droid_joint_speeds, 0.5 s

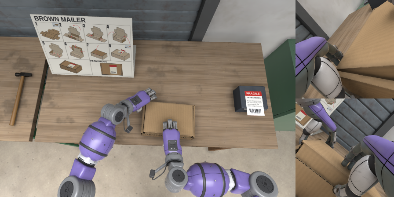R joints 86 35 -78 124 1 -93 78, 541 -66 941, 45 -8 -89, 89 -2 45, 42, tips 15 21 124, 21 78 126, 4 78 126, -12 72 122. L joints 92 19 -61 57 87 -45 -35, 684 9 893, 16 -23 -96, -55 79 -28, 80, tips 15 1 124, 21 -95 125, 4 -95 125, -12 -95 122. Torso joints 412. Base. Camera 431 26 1784, 30 -2 -95, -8 -100 0

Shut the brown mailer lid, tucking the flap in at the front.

[-0.05, 0.00, -0.08, -0.05, -0.09, 0.06, 0.07, 0.60, -0.001, -0.006, 0.000, 0.000, -0.001, 0.000, -0.001, -0.003, -0.002, 0.000, -0.002, 0.000, 0.00, -0.01, 0.00, -0.02, 0.01, 0.00, -0.02, 0.17, 0.000, 0.000, 0.000, 0.000, 0.000, 0.000, 0.000, 0.000, 0.000, 0.000, 0.000, 0.000, 0.000, 0.000, 0.000, 0.000]
